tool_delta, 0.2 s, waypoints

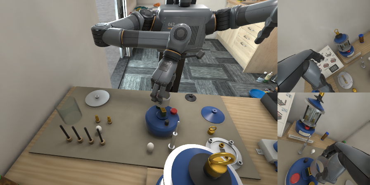R 90 365 397, -1 100 -1, -61 -1 -79, 56, tips 17 10 124, 27 82 125, 6 82 125, -14 43 56. L 323 142 316, 0 100 0, 8 0 100, 96, tips 17 13 122, 29 -106 123, 6 -107 125, -18 -107 121. Base. Camera 562, -1 66 75, 100 2 0

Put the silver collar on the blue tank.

R508492516500500501485t501516498i499492499m500491498r500500500 L501501500500500500500 B500500500
